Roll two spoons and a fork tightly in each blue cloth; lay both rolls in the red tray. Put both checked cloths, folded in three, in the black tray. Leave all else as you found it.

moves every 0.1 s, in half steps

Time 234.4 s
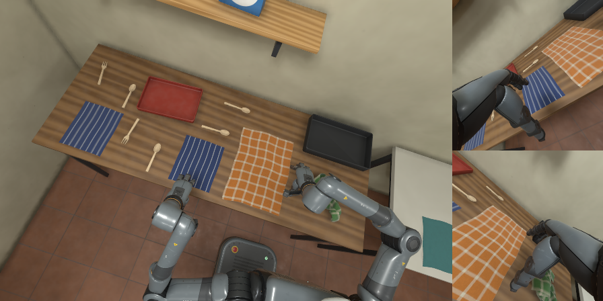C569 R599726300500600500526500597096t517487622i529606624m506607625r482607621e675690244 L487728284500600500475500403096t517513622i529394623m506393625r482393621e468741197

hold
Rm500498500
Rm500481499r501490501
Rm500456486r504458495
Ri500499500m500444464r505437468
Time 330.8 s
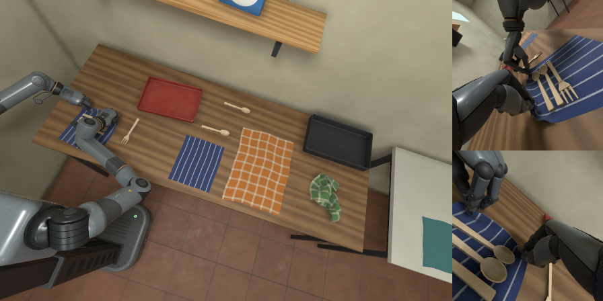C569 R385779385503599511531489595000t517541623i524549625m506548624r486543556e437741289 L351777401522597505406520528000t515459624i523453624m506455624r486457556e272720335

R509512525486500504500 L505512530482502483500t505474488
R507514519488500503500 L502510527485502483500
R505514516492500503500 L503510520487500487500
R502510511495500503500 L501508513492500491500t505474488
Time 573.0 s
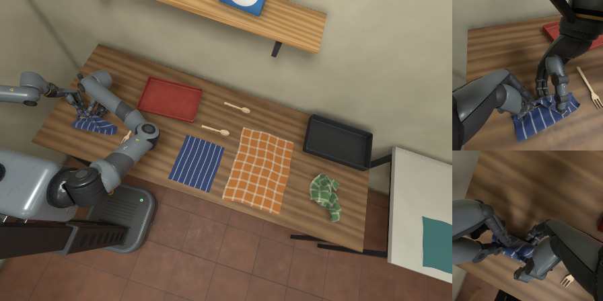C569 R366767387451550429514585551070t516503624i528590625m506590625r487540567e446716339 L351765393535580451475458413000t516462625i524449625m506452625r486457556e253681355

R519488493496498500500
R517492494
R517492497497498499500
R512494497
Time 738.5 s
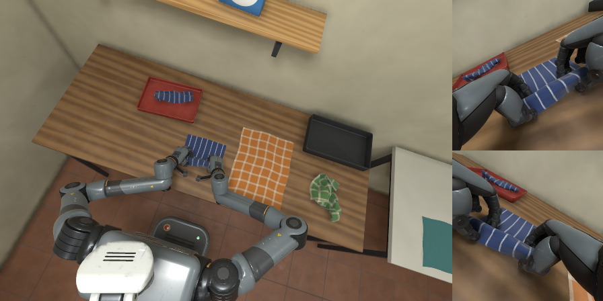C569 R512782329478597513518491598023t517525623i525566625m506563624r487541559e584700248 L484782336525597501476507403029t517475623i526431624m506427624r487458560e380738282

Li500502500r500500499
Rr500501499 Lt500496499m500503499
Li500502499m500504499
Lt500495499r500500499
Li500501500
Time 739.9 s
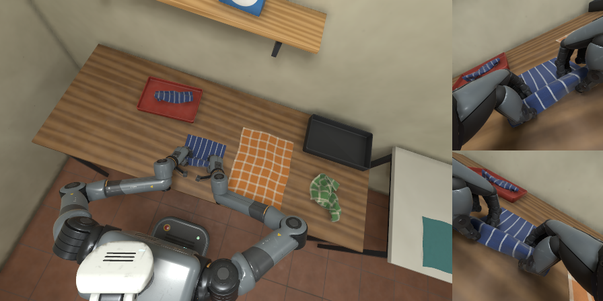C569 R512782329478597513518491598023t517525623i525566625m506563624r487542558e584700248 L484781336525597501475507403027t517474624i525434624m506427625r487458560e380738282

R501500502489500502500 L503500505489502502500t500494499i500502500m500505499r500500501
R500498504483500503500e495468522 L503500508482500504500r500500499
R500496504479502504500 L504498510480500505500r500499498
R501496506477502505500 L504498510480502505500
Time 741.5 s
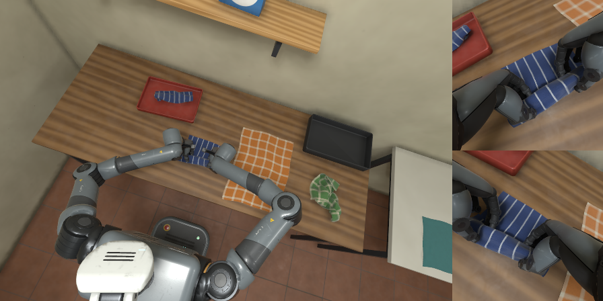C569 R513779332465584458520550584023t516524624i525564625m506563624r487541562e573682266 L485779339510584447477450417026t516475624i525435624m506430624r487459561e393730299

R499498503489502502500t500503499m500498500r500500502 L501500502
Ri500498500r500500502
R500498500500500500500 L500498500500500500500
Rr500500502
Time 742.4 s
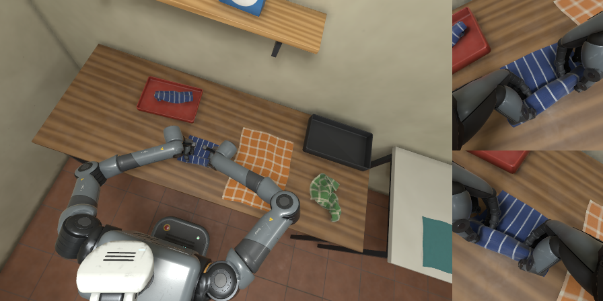C569 R513779332464582456520553582022t516524624i525563625m506563625r487541565e572683267 L485779340510582444477447418026t516475624i525435624m506430624r487459561e395730300

R503496505523500495500t501498500i500505500m500505500r500500501e513486487 L501498509523500495500t501501499i500495500m500499500r500501502
R504496507525500494500t500493500i501512500m500513500 L501498509525500494500t501507500i501490500m500494500r500501505
R503498508520500495500t500491500i501514500m500515500r500499502 L504498510520500495500t500510500i501488500m500493500r500501505
R504502510517500497500 L505500511517500494500r500500504
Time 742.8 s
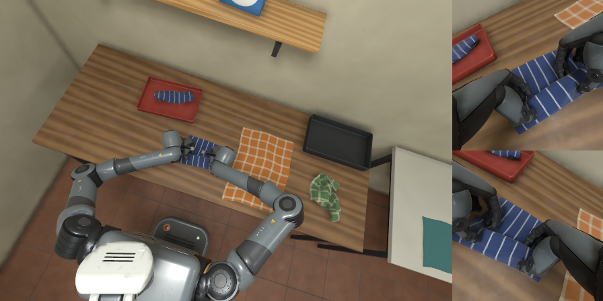C569 R514779334468590469522538590038t517519624i526574625m506573625r487541566e574681265 L486779342513590458475462411038t517480623i526426624m506425625r487460565e392730298

R503500512515500498500 L503500512516500495500t500505500m500497500
R503500512512500497500t500498500i500502499m500502499 L503500512514498496500
R502500511512500497500 L502500511514498496500
R504500510512500497500 L504500510512500497500
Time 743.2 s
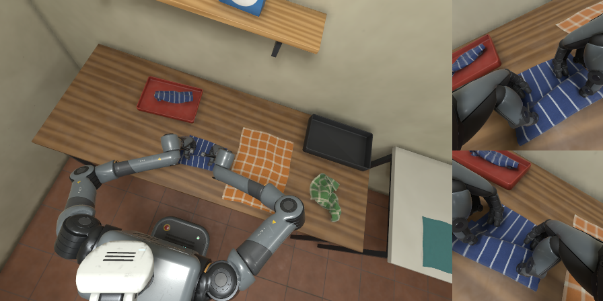C569 R514779337470593479522529593047t517515624i526578625m506579625r487540567e576684263 L487779345516593468475473407046t517484623i526422624m506422625r487460567e390731296

R505500511511500498500 L502502511512500497500
R503500512509500499500 L504500514511500495500
R503502512509500499500 L503500512508500497500
L503500508506500499500
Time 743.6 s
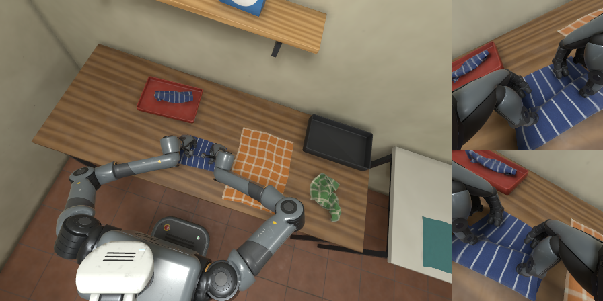C569 R515779340472595485522521595048t517515624i526579624m506579624r487540567e576686262 L487779348518595475474481405046t517484623i526422624m506422625r487460567e390732296

R501500502
L499500498500500500500
hold
Rt500504500i500497500m500498500 Lt500496500i500502500m500503500
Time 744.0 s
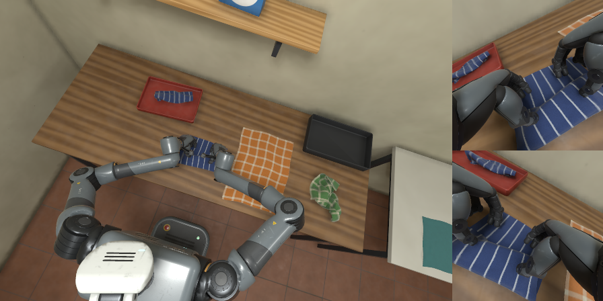C569 R515779340472595486522521595048t517515624i526579624m506579624r487540567e576686262 L487779348519595477474482405046t517484623i526422624m506422625r487460567e390732295

R501500502502500499500t500509500i499492500m500492500 L499500503t500491500i499508500m500508500
R503498505503500498500t500513500i499489500m500488500 L500500504502500499500t500487500i499511500m500512500
R503498508504502500500t500512500i499489500m500488500e498498504 L501498506504500500500t500489500i499511500m500512500
R502498511504502500500t500505499i500495500m500495500 L501498506504500500500t500499500i500502500m500501500e498498504
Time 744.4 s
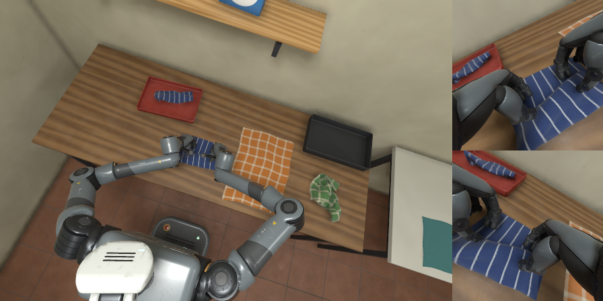C569 R516779341472595488523519596030t517524624i526570624m506570624r487540567e576686262 L487779349519596477474483405027t517475624i526430624m506431625r487460567e390732295

R502498511506500499500t500504499r500501499 L503498508506500499500t500497499i500502500m500502499r500500498e498496504
R501496513506498499500t501506498i500498499m500498499r500500497 L503498508t500501500i500502500m500503500r500500499
R503496512506500499500 L503500505503500498500t500497500i500504500r500500501
R502496511506500499500t500504499r500500497 L504500507505500497500i500504500m500504500r500500501
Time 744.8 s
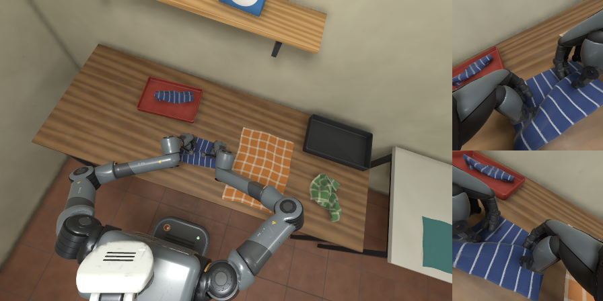C569 R516778344473596492523514596017t518532622i525565624m506565624r487540565e576687263 L488779351520596481473487405020t517472623i525435624m506436625r487460566e390732296

R502500511506500499500i500499500r500500497 L501502506506500499500t500500501i500500501m500501500
R502502511506500499500r500500497 L501504506504500500500t500496499i500502499m500502499r500500499
R503506508m500499500r500500497 L502506503t500499500i500502500m500501500r500501500
R501510506503500501500i500499500r500500497 L501508502502500499500t500497499r500500499
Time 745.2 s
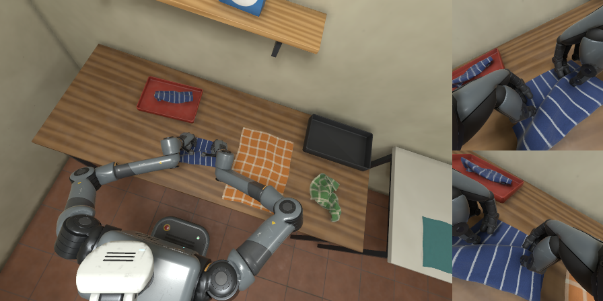C569 R517779346474597496523510597015t517533622i525564624m506564623r487540561e576688262 L489780352521597484473490404015t517469623i525437624m506438624r487460566e390733296

R500512504503500501500t500501500r500501498 L501508502t500495499i500503500m500502500r500500498
R501512502m500499500r500501498 L499508503503500501500t500499500i500501500m500499500r500499500
R501512502502500499500i500499500 L499508503503500501500i500499500m500499500r500500501
R501510502t500499500i500499500r500501499 L500508500502500499500t500502501
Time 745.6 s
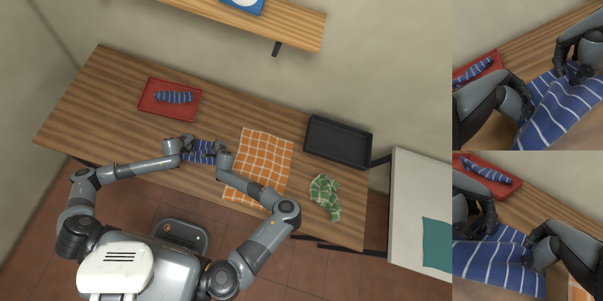C569 R517781347474597497523509597014t517533622i525564624m506563623r487541559e576691263 L489782353521597486473491404012t517467623i525439625m506438624r487460566e390733295

R501506502502500499500r500501501 Li500499500
R500504500 L500502500
hold
Rt500500501
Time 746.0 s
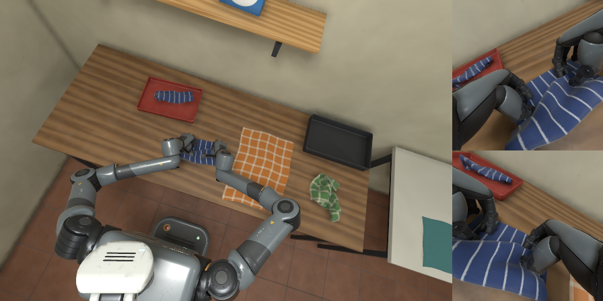C569 R517782347475597498523508597014t517532622i525564624m506563623r487542559e576692263 L489782353521597486473492404014t517468624i525438625m506438624r487460567e390734295

Rm500501501r500499501
hold
hold
Ri500499500m500500501r500500501 Lm500499501
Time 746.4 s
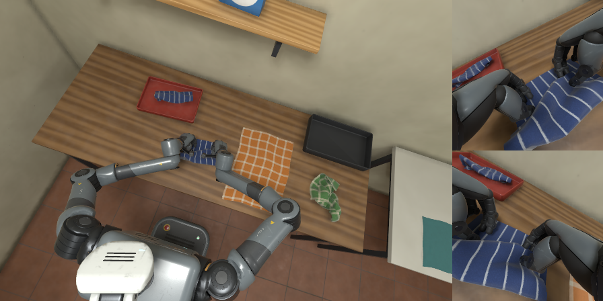C569 R517782347475597498523508597014t517532623i525564624m506563624r487541560e576692262 L489782353521597486473492404014t517468624i525438625m506438624r487460567e390734295

Rt500501500m500499500 L500502500
Rt500502499i500498500
Rt500503499i500498500m500499500r500500499
Rt500503499i500497500m500498500r500501498
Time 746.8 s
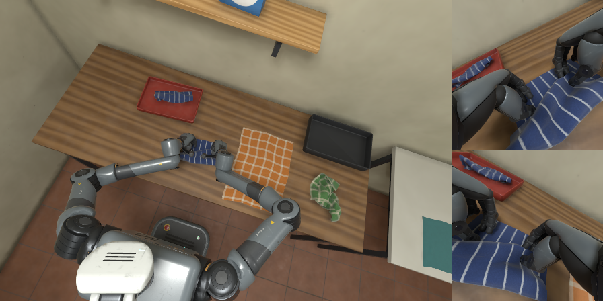C569 R517782347475597498523508597013t517534623i525563624m506562624r487541561e576692262 L489782353521597486473492404014t517468624i525438625m506438624r487460567e390734295

hold
Rt500502500r500501498
hold
Rt500502500i500499500m500499500
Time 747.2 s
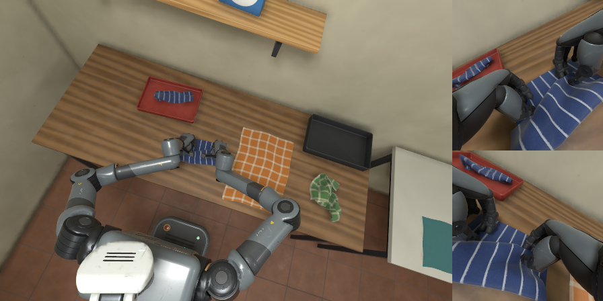C569 R517782347475597498523508597008t517536622i525560624m506560623r487542558e576692262 L489782353521597486473492404014t517468624i525438625m506438624r487460567e390734295

Rt500501500
Rt500499500 Lm500498501
Rr500499501
Rt500498501m500501501r500499502
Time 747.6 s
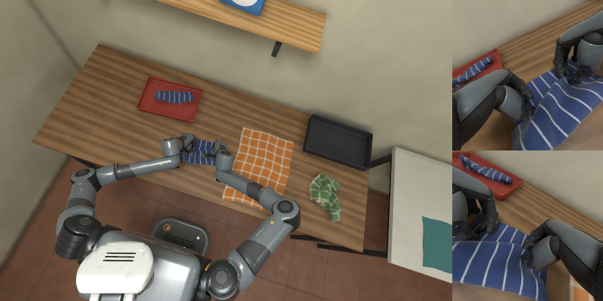C569 R517782347475597498523508597007t517536622i525560624m506559623r487542558e576692262 L489782353521597486473492404014t517468624i525438625m506438624r487460567e390734295

Rt500498501i500501500r500499503
Rr500499503
Rr500499503
Rr500499503
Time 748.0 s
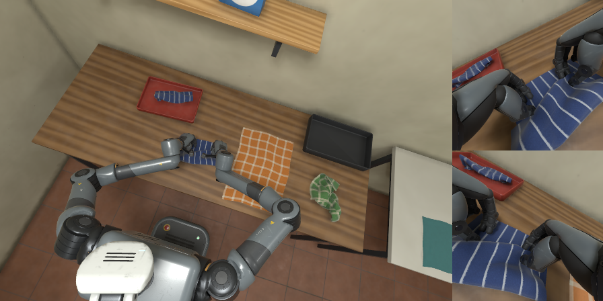C569 R517782347475597498523508597009t517534623i525561624m506559624r487541562e576692262 L489782353521597486473492404014t517468624i525438625m506438624r487460567e390734295

Rt500499500
Rr500500502 Lm500498501
R498500501 L500500500
R498496501 L500498500
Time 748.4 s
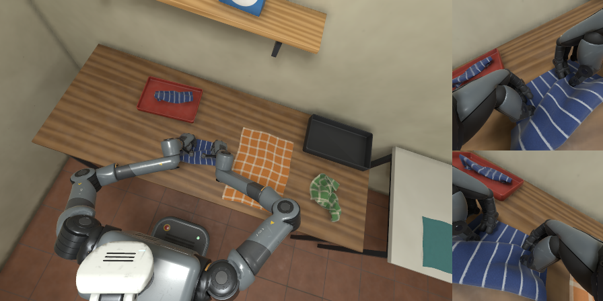C569 R517782347475597498523508597010t517534623i525561624m506559624r487540564e576692263 L489782352521597486473492404014t517468624i525438625m506438625r487460567e390734295

R500494500r500500501 L500496500m500498501
R501492502 L500492500
R500490500 L500490500m500501500
R500490500 L500490500m500501499
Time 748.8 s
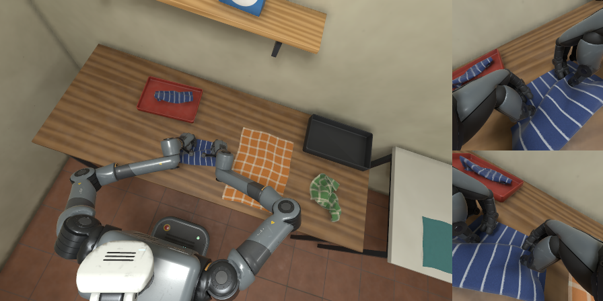C569 R517781347475597498523508597011t517533623i525561624m506560624r487540565e576691262 L489781352521597486473492404015t517468624i525438625m506436625r487460567e390733295

R500488500 L500488500
R500488500 L500488500m500501499
R500486500t500498500i500501500m500502500r500500501 L500488500
R500486500 L500486500
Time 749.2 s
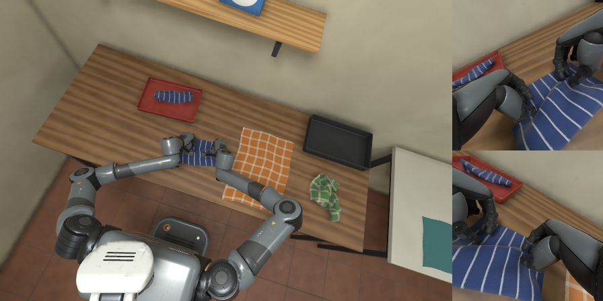C569 R517778347475597498523508597011t517533623i525561624m506561624r487540566e576689262 L489778353521597486473492404014t517468624i525438625m506438624r487460567e390733295

R500482500r500500501 L500482500
R499482498 L499480498
R499480498 L499480498
R500480500 L500480500
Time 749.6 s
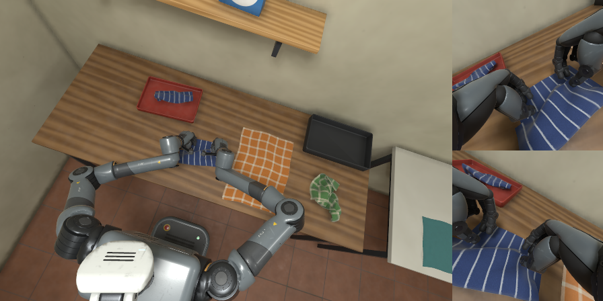C569 R517774347475597498523508597014t517532623i525562624m506562624r487540566e577687261 L488775352521597486473492404014t517468624i525438625m506438624r487460567e389732296

R501482502e499482503 L500480500
R500486500 L500486500
R500490500 L500490500
R500494500
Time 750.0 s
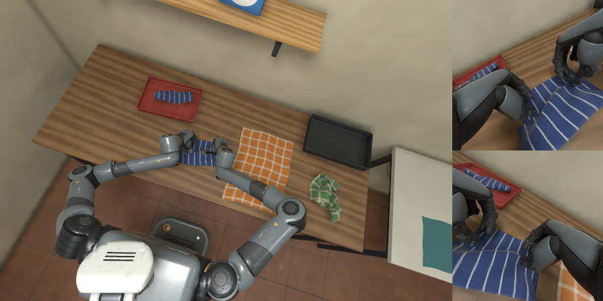C569 R517771347475597498523508597014t517532623i525562624m506562624r487540566e577684261 L489771353521597486473492404014t517468624i525438625m506438624r487460567e389731297

hold
hold
hold
R499500503 L500502500
R499502506 L499504503500498500500
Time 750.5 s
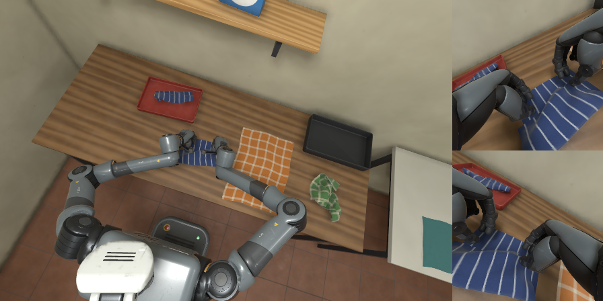C569 R517771347475597498523508597014t517532623i525562624m506562624r487540566e577684262 L489771353521597486473492404014t517468624i525438625m506438624r487460567e389731297

R499504510501498502500 L498508504
R498506513501496502500 L498510504501498497500
R500508514500496500500 L498510504501498497500
R500508514500496500500 L498510504499496498500
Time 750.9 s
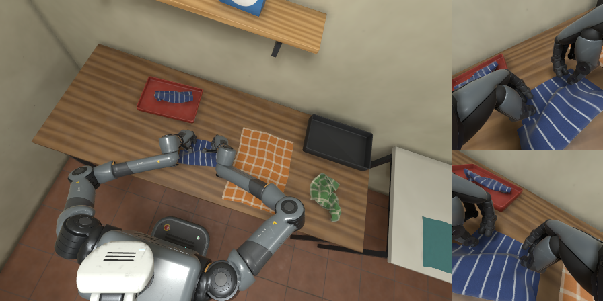C569 R517772350474597497521508597014t517532623i525562624m506562624r487540566e576685263 L488773353522597486475492404014t517468624i525438625m506438624r487460567e389732296

R498506515 L499510506
R500506514501498502500 L499510503500498500500
R500506514501496502500 L499510503500498500500
R500508514 L499512503
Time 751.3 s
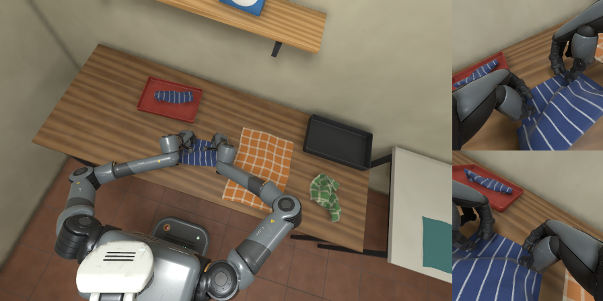C569 R517773353474596497519508598014t517532623i525562624m506562624r487540566e574686265 L488775354523596486476492403014t517468624i525438625m506438624r487460567e390732296

R500510514500496500500 L498512501
R498512513 L498512501
R501512509 L500512500
R499514506 L500512500
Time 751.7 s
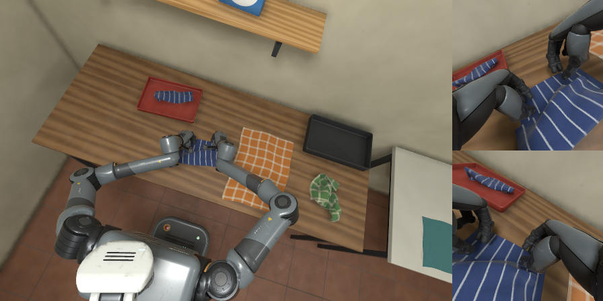C569 R516776356474596496517508598014t517532623i525562624m506562624r487540566e572687267 L488778355523596486477492403014t517468624i525438625m506438624r487460567e390733295

R499514503 L500512500
R500516500 L500510500
R500516500 L500510500
R500516500 L500510500e497498499
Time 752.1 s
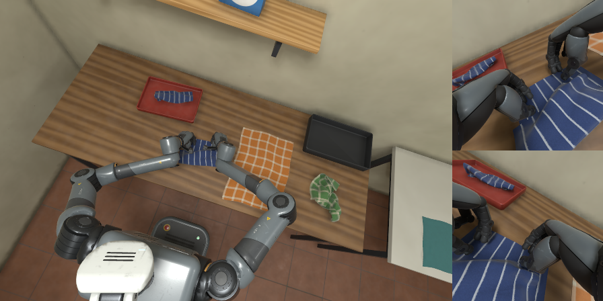C569 R516779356474596496517508598014t517532623i525562624m506562624r487540566e572690267 L488780355523596486477492403014t517468624i525438625m506438624r487460567e390734294

R500514500 L500510500e498498501
R500512500 L500508500
R500508500 L501506497
R500506500 L500504500
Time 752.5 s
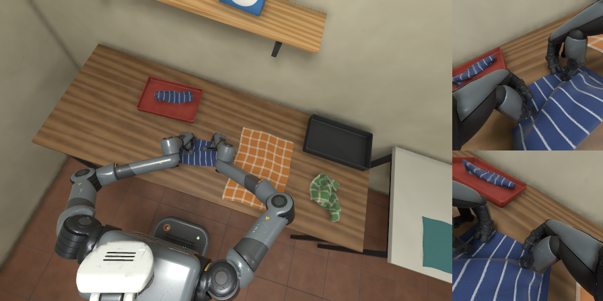C569 R516782357474596497517508598014t517532623i525562624m506562624r487540566e571692267 L488782355523596486477492403014t517468624i525438625m506438624r487460567e390734294

Rt500500501 L500502500
Rm500501501
Lm500499501
hold
Rt500497500i500503501m500504502 Lt500503500i500497500m500496501
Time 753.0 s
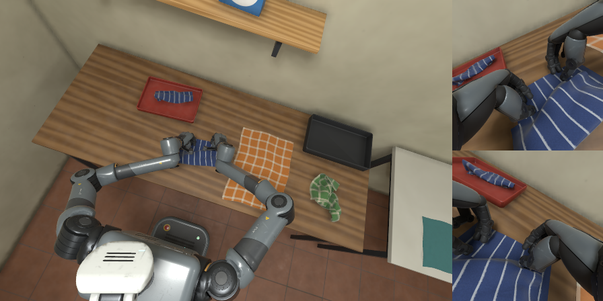C569 R516782357474596497517508598014t517531624i525562624m506561624r487540566e571692267 L488782355523596487477492403014t517468624i525438625m506438624r487460567e390734294

R501504497t500492500i501509501m500511502 L500504500t500509500i501492500m500489501
R500504496t500486500i501514501m500519501 L500504500502500499500t500514500i501486500m500481500
R500504496t500483500i502517500m500526500 Lt500517500i502483500m500477500
R500506496503500501500t500485499i501514499m500528499 L499504503502500499500t500515500i501486500m500473499
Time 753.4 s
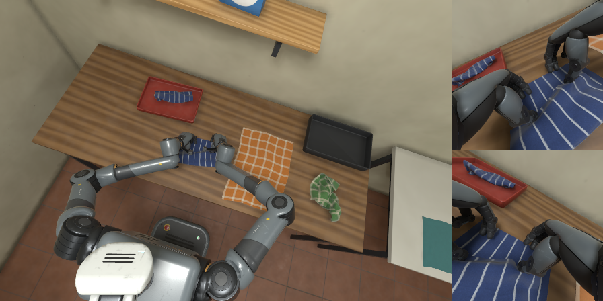C569 R516782356474596497517507598045t517517624i526578625m506579624r487540566e571692267 L488782354524596488476493403045t517484624i526422625m506422623r487460567e390734294

R500506496m500524499 L500504504503500498500m500478499
Rt500495500m500517499 Lm500483500
R499506498500500500500 L500504504502500499500m500491500
R498506497502500499500m500504501 Li500499500m500497501
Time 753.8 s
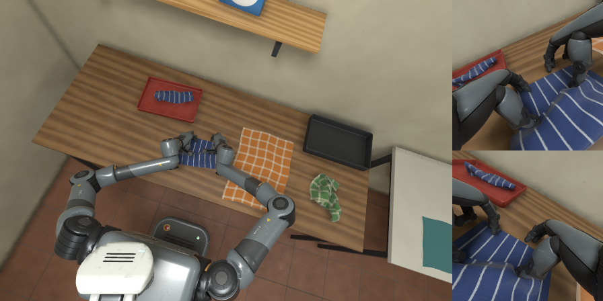C569 R516782355474597499517505598064t516509624i527584624m506596622r487540566e572694266 L488782355524596490476496403064t517491624i527417625m506404623r487460567e389735293

R499506494m500499502 Lm500501502
R499504494m500496503 L499504503501498502500m500503502
R497506495500498500500m500493502e500498500 Lm500505502
R497506495m500490502e500498500 L499506503500500500500m500507501
